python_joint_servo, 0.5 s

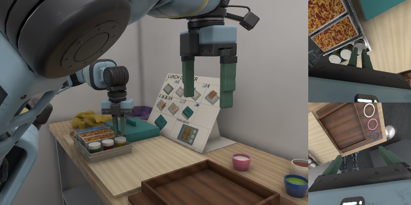R joints -3 137 57 87 128 -102 36, 481 -307 295, 0 0 -100, 0 -100 0, 110. L joints 139 44 -96 118 105 -90 134, 435 177 90, 0 1 -100, 87 -50 0, 14. Torso joints 362. Base. Camera 214 -699 380, 38 90 -20, 92 -39 -3
right.servo_j([-0.047, 2.385, 0.988, 1.524, 2.232, -1.781, 0.628])
right.gripper.move(0.110)
left.servo_j([2.427, 0.768, -1.684, 2.066, 1.825, -1.568, 2.331])
left.gripper.move(0.014)
torso.move(0.362)
base.move(0.000, 0.000, 0.000)

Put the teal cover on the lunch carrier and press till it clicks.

left.servo_j([2.405, 0.897, -1.660, 2.014, 1.799, -1.628, 1.933])
left.gripper.move(0.073)
